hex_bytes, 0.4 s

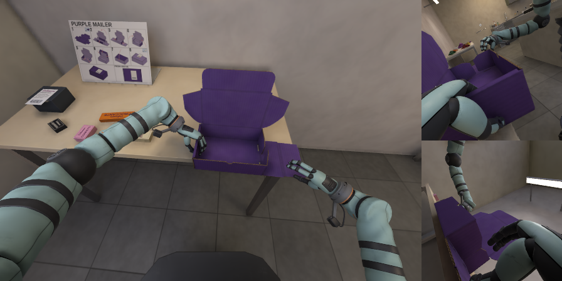R 277 484 255, -52 55 66, -56 -80 22, 50, tips 13 8 104, 17 71 106, 3 71 105. L -53 507 347, 14 92 -38, -99 16 1, 5, tips 15 -32 103, 18 -49 105, 3 -50 105. Base. Head 0 42. Camera 1329, 0 78 62, 100 0 0

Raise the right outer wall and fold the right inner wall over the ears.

92458074965B69FAC05F6800800800800800800800800800800800800800800800FFF813801800800800800800800800800800800800800
